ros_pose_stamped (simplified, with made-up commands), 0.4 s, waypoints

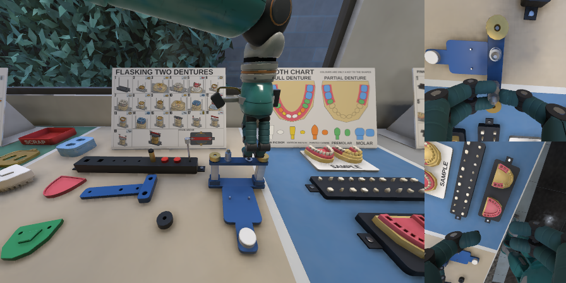R 333 -360 1042, 0 0 -100, -93 -36 0, 34, tips 0 -27 130, 12 25 130, -12 25 131. L 469 -83 900, -2 -2 -100, 100 -1 -2, 2, tips 0 12 129, 12 -7 130, -12 -8 131. Base. Head 0 28. Camera 199 0 1070, 88 0 -47, 0 -100 0
right_pose: {position: {x: 0.3334, y: -0.3601, z: 1.0416}, orientation: {x: 0.826, y: -0.564, z: -0.001, w: 0.002}}
right_gripper: {position: 0.0344}
right_thumb: {thumb_x: 0.0000, thumb_y: -0.0265, thumb_z: 0.1298}
right_index: {index_x: 0.0115, index_y: 0.0245, index_z: 0.1303}
right_middle: {middle_x: -0.0115, middle_y: 0.0255, middle_z: 0.1310}
left_pose: {position: {x: 0.4690, y: -0.0834, z: 0.9003}, orientation: {x: 0.712, y: 0.702, z: -0.014, w: 0.003}}
left_gripper: {position: 0.0019}
left_thumb: {thumb_x: 0.0000, thumb_y: 0.0117, thumb_z: 0.1289}
left_index: {index_x: 0.0115, index_y: -0.0067, index_z: 0.1302}
left_middle: {middle_x: -0.0115, middle_y: -0.0077, middle_z: 0.1315}
base: {forward: 0.0000, left: 0.0000, turn_left: 0.000}
head: {pan: 0.000, tilt: 0.488}

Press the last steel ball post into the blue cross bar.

right_pose: {position: {x: 0.3335, y: -0.3602, z: 1.0412}, orientation: {x: 0.826, y: -0.564, z: -0.001, w: 0.002}}
right_gripper: {position: 0.0345}
right_thumb: {thumb_x: 0.0000, thumb_y: -0.0262, thumb_z: 0.1297}
right_index: {index_x: 0.0115, index_y: 0.0248, index_z: 0.1304}
right_middle: {middle_x: -0.0115, middle_y: 0.0252, middle_z: 0.1309}
left_pose: {position: {x: 0.4688, y: -0.0843, z: 0.8926}, orientation: {x: 0.711, y: 0.702, z: -0.027, w: -0.003}}
left_gripper: {position: 0.0000}
left_thumb: {thumb_x: 0.0000, thumb_y: 0.0077, thumb_z: 0.1268}
left_index: {index_x: 0.0115, index_y: -0.0034, index_z: 0.1282}
left_middle: {middle_x: -0.0115, middle_y: -0.0026, middle_z: 0.1290}
